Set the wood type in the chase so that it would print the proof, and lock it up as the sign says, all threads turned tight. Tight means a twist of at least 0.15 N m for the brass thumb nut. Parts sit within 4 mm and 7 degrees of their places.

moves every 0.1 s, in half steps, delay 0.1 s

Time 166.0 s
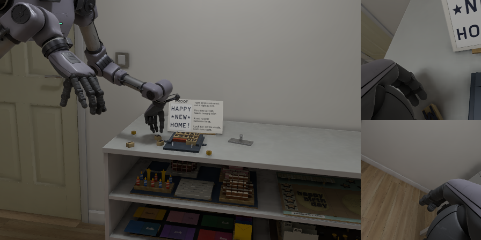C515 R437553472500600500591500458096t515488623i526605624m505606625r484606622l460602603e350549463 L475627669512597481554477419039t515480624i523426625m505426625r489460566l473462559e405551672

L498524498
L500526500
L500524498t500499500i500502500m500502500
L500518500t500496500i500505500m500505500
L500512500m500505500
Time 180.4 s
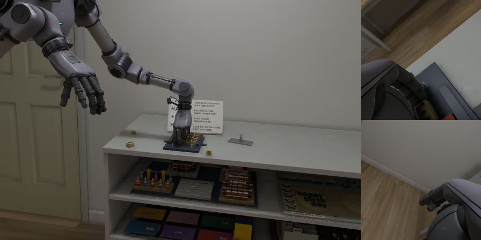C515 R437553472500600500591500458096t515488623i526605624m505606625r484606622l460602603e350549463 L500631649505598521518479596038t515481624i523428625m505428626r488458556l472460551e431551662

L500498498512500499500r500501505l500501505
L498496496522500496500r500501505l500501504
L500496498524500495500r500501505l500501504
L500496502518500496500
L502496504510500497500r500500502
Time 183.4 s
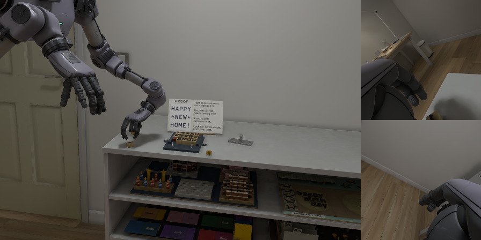C515 R437553472500600500591500458096t515488623i526605624m505606625r484606622l460602603e350549463 L445627640484598485570522567039t515480624i523426625m505426626r489460566l473462560e407543681

hold
L502504498
L502510498500500502500
L502516498
L502522498
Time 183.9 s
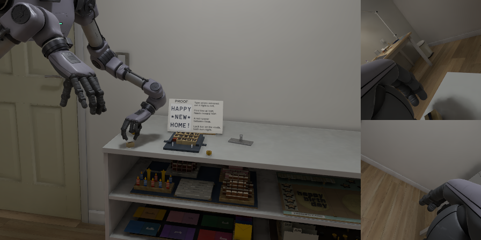C515 R437553472500600500591500458096t515488623i526605624m505606625r484606622l460602603e350549463 L445628640483597485570523568039t515480624i523426625m505426626r489460566l473462560e407544679

L500526500
L500526498t500498500i500502500m500503499
L500518500t500495500i500505500m500506499
L500512500i500505500
Lt500496500i500505500m500504500
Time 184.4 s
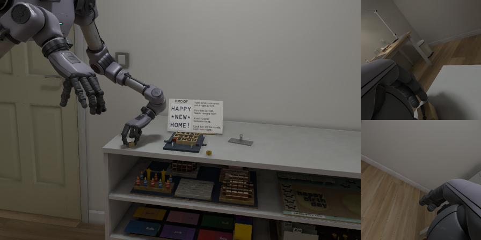C515 R437553472500600500591500458096t515488623i526605624m505606625r484606622l460602603e350550463 L445634639483597485570523568032t515477624i523429625m505430625r489460566l473462560e407549674

Lt500499500i499505500m500499500
Li500501500m500500501
Lt501495499i500502499m500502499r500500499l500500499
L500500500t501491498i500504498m500504498r500500497l500500497
L500494500i500504499m500504499
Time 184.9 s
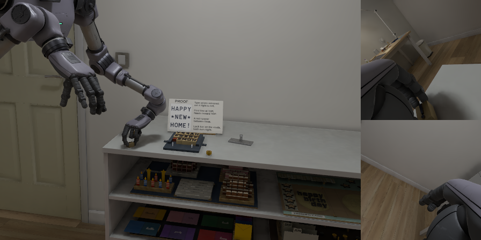C515 R437553472500600500591500458096t515488623i526605624m505606625r484606622l460602603e350549463 L445634640483597485570522568028t515475624i522432625m505432625r489460565l473462559e407550674

L500486500i500504499r500500497l500500498
L500472500r500500497l500500498
L500460500i500505499l500500498
L502454500r500500497l500500498
L500454500
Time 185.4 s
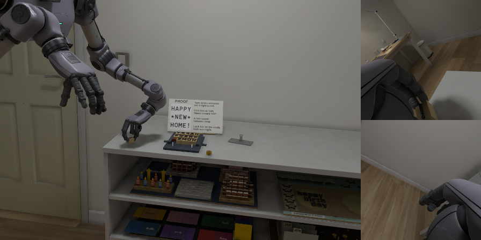C515 R437553472500600500591500458096t515488623i526605624m505606625r484606622l460602603e350549463 L445628639484597485570522568027t515475624i522432625m505432625r489460560l473462555e407546678

L500466500r500499497l500499498
L500480500
L500490498
L500496500498500500500r500499499l500499498
L500500500
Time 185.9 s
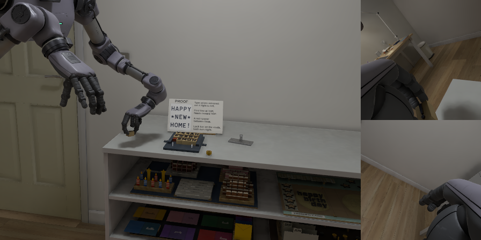C515 R437553472500600500591500458096t515488623i526605624m505606625r484606622l460602603e350549463 L445621639483597485570523568027t515475624i522432625m505432625r488459557l473461553e409539685

hold
hold
B507502500
B520506500
B535510500
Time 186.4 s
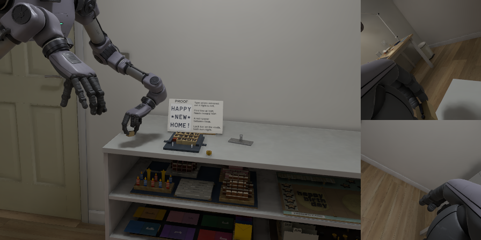C515 R438553471500600500591500458096t515488623i526605624m505606625r484606622l460602603e350549463 L446621639483597484570523567027t515475624i522432625m505432625r488458556l472460551e409539684

B547513499
B554514499
B559516499
B559516500
B555515500
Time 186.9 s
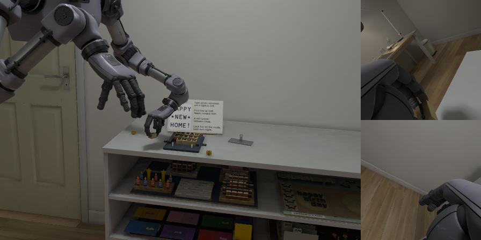C515 R466553467500600500591500458096t515488623i526605624m505606625r484606622l460602603e375549459 L474621634484597484570523567027t515475624i522432625m505432625r488458556l472460551e434539680

B547512500
B536510499
B523506499
hold
hold
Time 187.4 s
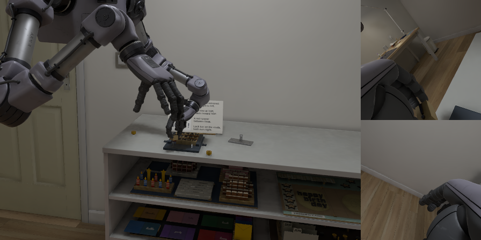C515 R486553463500600500591500458096t515488623i526605624m505606625r484606622l460602603e398549455 L495621631483597484571523567027t515475624i522432625m505432625r488458556l472461551e458539676

hold
hold
hold
hold
L502488496500492500500
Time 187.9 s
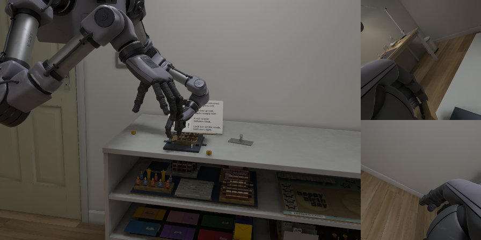C515 R485553463500600500591500458096t515488623i526605624m505606625r484606622l460602603e398549455 L494621631483597484571523567027t515475624i522432625m505432625r488458556l472461551e457539676

L503478490502482498500
L506472485504466498500
L507474477504450498500
L511482475506436495500
L515494472507428495500
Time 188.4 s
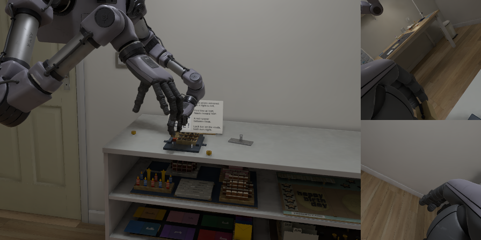C515 R485553463500600500591500458096t515488623i526605624m505606625r484606622l460602603e398549455 L496616627490598484549519585027t515475624i522432625m505432625r488458556l472461551e459527684

L517500474508424497500
L520502478508424497500
L520500486508428499500
L520500486506432499500
L523500489506436499500
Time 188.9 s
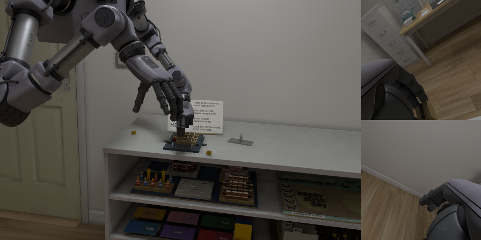C515 R485553463500600500591500458096t515488623i526605624m505606625r484606622l460602603e398549455 L501616621500599489486511598027t515475624i522432625m505432625r488458556l472461551e457515690

L525500493506432499500
L528498497508428501500
L530500503508426503500
L533500506506426503500
L531502508506434503500t499492499i500504500r500499499l500499500
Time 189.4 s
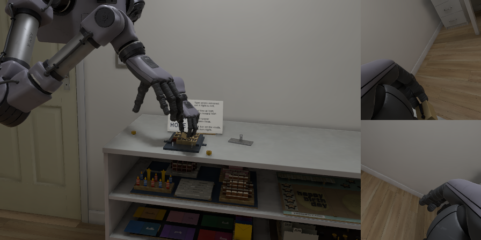C515 R485553463500600500591500458096t515488623i526605624m505606625r484606622l460602603e398549455 L508615621502600497430504572027t515475624i522432625m505432625r488458556l472460551e433529682

L527500509506446503500
L519500508504460502500
L509508509502474500500
L501520510500482500500t502492498
L493530513500476498500
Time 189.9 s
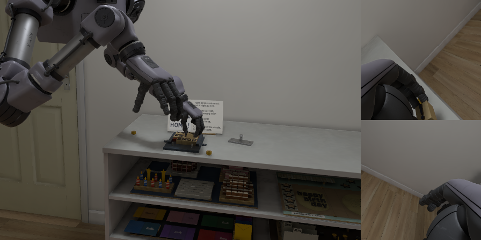C515 R485553463500600500591500458096t515488623i526605624m505606625r484606622l460602603e398549455 L513616623500600499409500541027t513475624i522432626m505432625r488457556l472460551e424540672

L486532520499462494500
L477526525499448492500
L473514531499438492500
L472506535501430492500
L474500535501428490500
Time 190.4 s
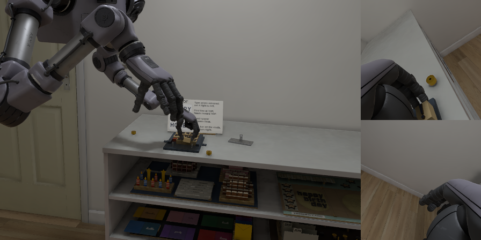C515 R485553463500600500591500458096t515488623i526605624m505606625r484606622l460602603e398549455 L508622630505600500400505499027t514474624i522432626m505432625r488457556l472460551e414544662

L474500533503430490500
L474500535503430492500
L476500535503428492500
L476500535505428493500
L476500533507428493500
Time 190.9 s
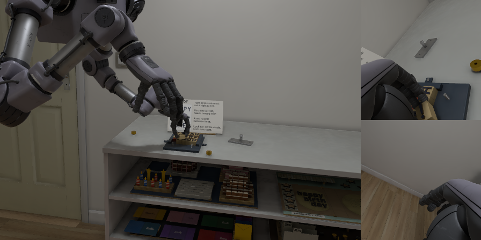C515 R485553463500600500591500458096t515488623i526605624m505606625r484606622l460602603e398549455 L502622639511599507422514440027t514474624i522432626m505432625r488457556l472460551e405548649

L474500533507428495500
L477504531508432497500
L481514528508438497500
L485522524506450499500
L490526517504466500500
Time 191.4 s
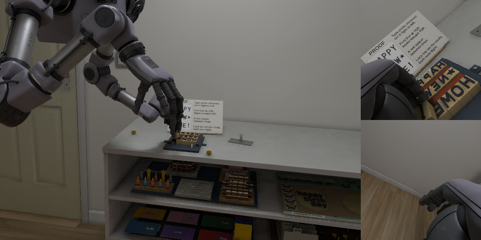C515 R485553463500600500591500458096t515488623i526605624m505606625r484606622l460602603e398549455 L495624648508598520470521407027t514474624i522432626m505432625r488457556l472460551e409555639

L495520511504480500500
hold
L500502500
hold
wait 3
L500502498
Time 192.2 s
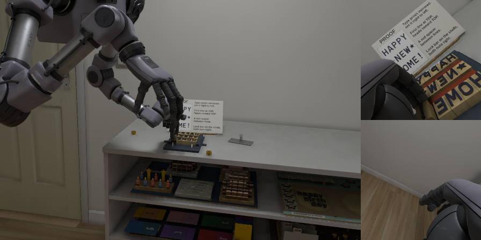C515 R485553463500600500591500458096t515488623i526605624m505606625r484606622l460602603e398549455 L494627650505597522482523404027t514474624i522432626m505432625r488457556l472460551e413558637

hold
hold
hold
L502502502498498502500
L504504504496498502500
L504506504
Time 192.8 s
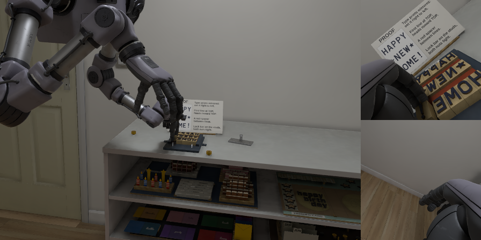C515 R485553463500600500591500458096t515488623i526605624m505606625r484606622l460602603e398549455 L494628649504598521482522404027t514474624i522432626m505432625r488457556l472460551e414558636

L500508502
L500512502
L500514504t502492498
L501510506
L503506506t502494499i500503499m500502499
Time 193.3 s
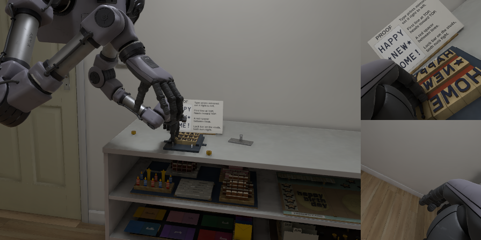C515 R485553463500600500591500458096t515488623i526605624m505606625r484606622l460602603e398549455 L494631650504598521482521404027t515474624i522432626m505432625r488457556l472460551e415559637

Lt500498500i500501500m500501500
L500502500t499500500i500499500m500499500
hold
Lt500500499i500498500m500498500
Li500498500m500498500
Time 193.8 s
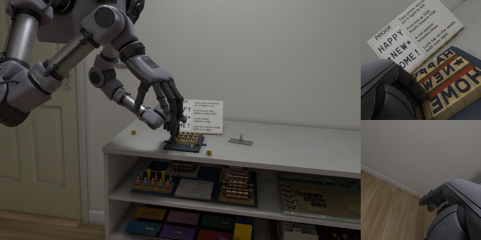C515 R485553463500600500591500458096t515488623i526605624m505606625r484606622l460602603e398549455 L495631651504598521482521404030t514476624i522432625m505432625r488457556l472460551e415559637

Lt500503500i500496500m500496500
Li500495500m500496500
hold
Lt501500500m500500501
Lt500499500m500500501
Li500500501
hold
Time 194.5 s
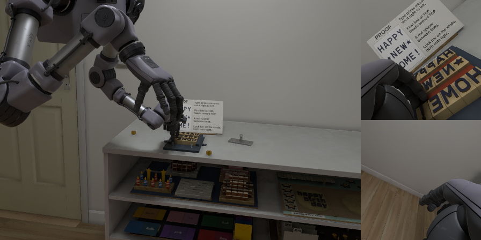C515 R485553463500600500591500458096t515488623i526605624m505606625r484606622l460602603e398549455 L495631651504598521482521404036t514478624i523427626m505428625r488457556l472460551e415559637

hold
L500500498
L500496496
L499486494i500500499
L502478496r500501503l500501503
L510476499498502500500t501500500r500503506l501502505
L525474505t501499500i500503500m500503500r500503510l501503508
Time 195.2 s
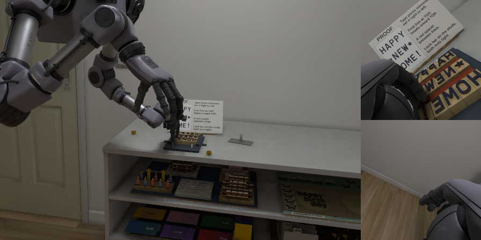C515 R485553463500600500591500458096t515488623i526605624m505606625r484606622l460602603e398549455 L495628650504598521482521404036t514478624i523428626m505428626r488457556l472460552e414559637

L550474512496504500500t501500500i500501500m500501499
L574476518494506501500t501495500i500502500m500503499r500500503l500500502
L595484523494508503500t500499500i500502500m500502500r500500501l500500501
L605494524492510503500i500501500m500500501
L610498526492510503500t500496499i500503499m500502499r500500499l500500499
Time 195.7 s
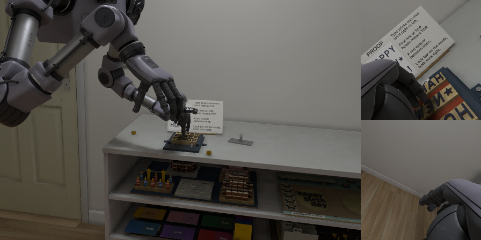C515 R485553463500600500591500458096t515488623i526605624m505606625r484606622l460602603e398549455 L509623653504599517478517404030t515475624i523430625m505431625r489460566l473463559e426559645

L612498527492510503500t500499500i500501500m500501500r500499500l500499500
L610500526492510503500t500499500i500501500m500501500
L608500526492510501500t500496500i500502500m500503500r500500499l500500499
L605500524492510501500t500500501i500500501m500500501r500500501l500501500
L610500526492510503500t500501500i500499500m500499500r500500501
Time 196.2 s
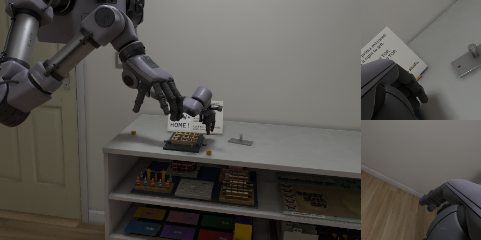C515 R485553463500600500591500458096t515488623i526605624m505606625r484606622l460602603e398549455 L538623660502600509469509405026t515474624i522432625m505433625r489460565l473462559e451560651

L610500526492510503500t500502500i500499500r500500501l500500501
L608498526492508503500
L599500523494508503500
L583500519496508500500
L558508513496506500500
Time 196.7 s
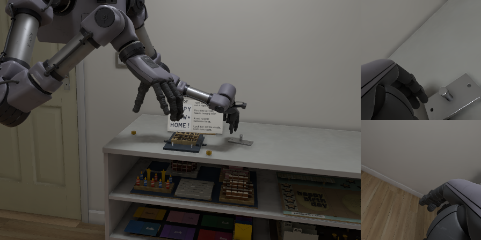C515 R485553463500600500591500458096t515488623i526605624m505606625r484606622l460602603e398549455 L566623666500600502461501408028t515474624i522432625m505432625r489460566l473463560e476557645

L535514506
L516512500500502500500
L504506500
hold
hold
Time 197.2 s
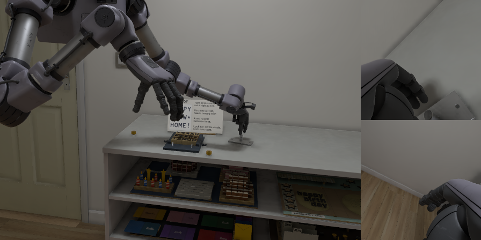C515 R485553463500600500591500458096t515488623i526605624m505606625r484606622l460602603e398549455 L575625668499600500458499409028t515474624i522432625m505432625r489460566l473463560e486554640

L500502500
L500508500
L500516500
L500520498500500498500t500499500i500502500m500501500
L500522500t500497500
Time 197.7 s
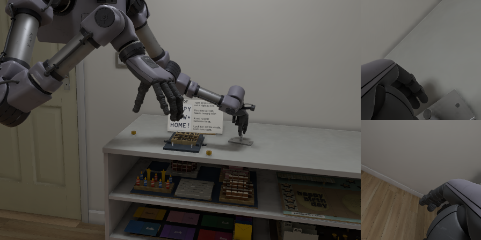C515 R485553463500600500591500458096t515488623i526605624m505606625r484606622l460602603e398549455 L575626668499600500458500409028t515474624i522432625m505432625r489460566l473463560e486555639

L500524500t501492498i500504499m500504499r500500498l500500498
L500518500t500498500i500503500m500502500r500501500l500500499
L500510500t500498500i500504500m500504500r500500501l500500501
L500504500t499499501i500503500m500504500r500500501l500500501
Li500505500m500504500
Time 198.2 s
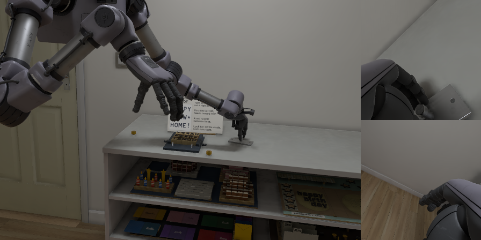C515 R485553463500600500591500458096t515488623i526605624m505606625r484606622l460602603e398549455 L575631668500600500458500409019t515470624i522436625m505435625r489460566l473463559e488555636

Lt500497500m500504500
Lt500496500i500504500m500504500
Lt500496500i500501500m500504500
Lt500496500m500504500
Lt500501500m500504500
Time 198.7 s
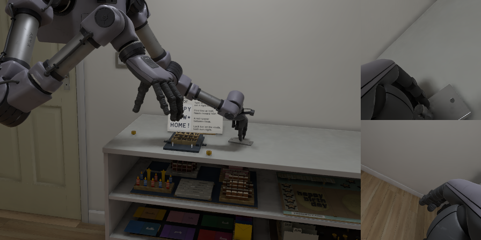C515 R485553463500600500591500458096t515488623i526605624m505606625r484606622l460602603e398549455 L575631668500600500458500409010t515466624i522441626m505442625r489460566l473463560e488555636

Lt500497499i500503499m500501499
Lt501489497i499507498m500503498r500500497l500500498
L500494500t502485495i499508497m500505497
L500482500r500500497l500500497
L502464502t501486495i499508497m500506497r500500497
L502448502t501485495i499510497m500507497r500500497l500500498
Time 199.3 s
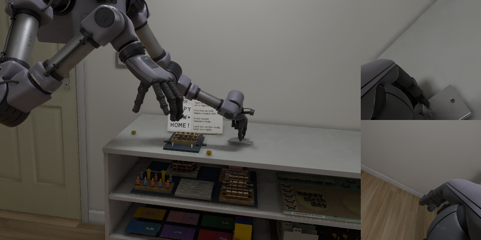C515 R485553463500600500591500458096t515488623i526605624m505606625r484606622l460602603e398550455 L575630668500600500458500409006t515463624i521441625m505444625r489460563l473462557e487555637

L502440502t502484494i499511496m500508496r500500497l500500498
L500444500t502483493r500500497l500500498
L502456500i499511496l500499498
L500474500r500499498l500499498
L502486500
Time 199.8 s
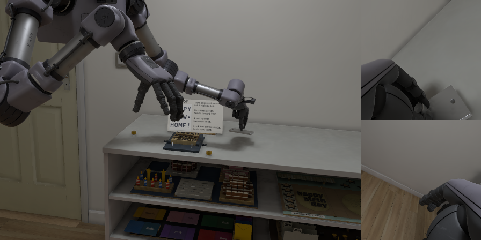C515 R485553463500600500591500458096t515488623i526605624m505606625r484606622l460602603e398549455 L575618668500600500458500409005t515462623i521442625m505444624r489460559l473462554e483554645

Lt503483494r500499498l500499498
hold
hold
Lr500498499l500499499
B498500500
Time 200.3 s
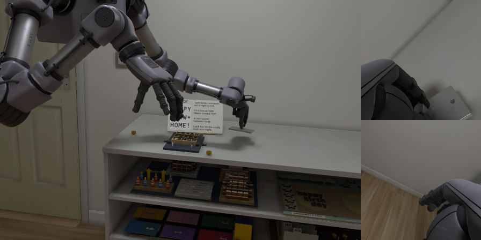C515 R485553463500600500591500458096t515488623i526605624m505606625r484606622l460602603e398549455 L575616668500600500458500409005t515463624i521442625m505444624r488459556l472461551e483554645

B491498500
B478494500
B463489500
B451486500
B444485500
